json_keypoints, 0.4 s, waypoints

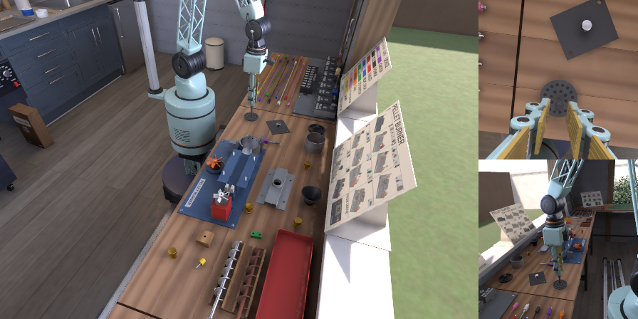R -84 -394 107, -1 0 -100, -100 1 1, 28. Base. Camera -1313 -692 823, 72 21 -66, 30 -95 3
{"arm": {"points": [-82.5, -394.7, 226.7, -60.3, -394.8, 106.4, -108.0, -394.1, 107.1]}, "base": [0.0, 0.0, 0.000]}

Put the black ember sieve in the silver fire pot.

{"arm": {"points": [-86.3, -395.3, 196.8, -62.2, -395.7, 76.9, -109.9, -394.8, 76.8]}, "base": [-0.1, -0.1, 0.000]}
